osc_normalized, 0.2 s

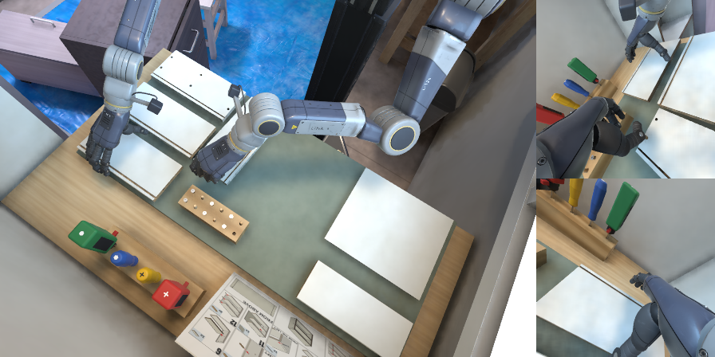R 636 -282 82, 4 5 -100, 100 0 4, 96, tips 15 -26 115, 21 121 114, 4 122 115, -12 122 112, -29 118 91. L 544 -57 110, 1 -3 -100, -85 53 -2, 7, tips 43 -43 109, 16 -84 118, 5 -46 95, -10 -39 78, -21 -38 63. Base. Camera 749 179 840, -33 -14 -93, -56 83 7

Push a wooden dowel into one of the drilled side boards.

[0.000, 0.000, 0.000, 0.000, 0.000, 0.000, -1.00, 0.000, 0.000, 0.000, 0.000, 0.000, 0.000, 0.000, 0.000, 0.000, 0.000, 0.000, 0.000, 0.000, 0.000, 0.000, 0.000, 0.000, 0.000, 0.000, 0.000, 0.000, 0.34, 0.023, -0.212, -0.133, 0.046, -0.186, -0.086, 0.001, -0.436, -0.023, -0.032, -0.467, 0.068, -0.088, -0.351, 0.137, 0.000, 0.000, 0.000]
